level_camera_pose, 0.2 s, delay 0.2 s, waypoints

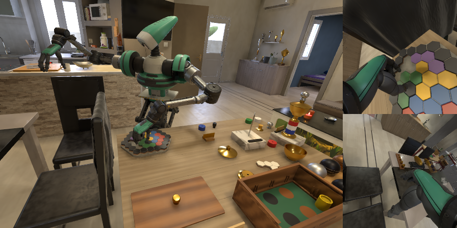R -676 180 975, 0 100 0, -34 0 -94, 96, tips 15 -12 123, 21 106 124, 4 106 125, -13 107 122, -28 104 102. L -138 507 738, 5 100 0, 94 -4 34, 25, tips 15 -19 125, 15 -74 125, 7 -44 73, -10 -41 63, -22 -39 58. Base. Camera 551, 2 41 91, 100 -5 0
R331545494500600500466500406096t500500500i500500500m500500500r500500500l500500500 L466627435505600500594496534025t500500500i500500500m500500500r500500500l500500500 B500500500

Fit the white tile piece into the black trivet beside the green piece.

L467625434504600500594496534032t499506500i500493500m500500501r500501502l500500501
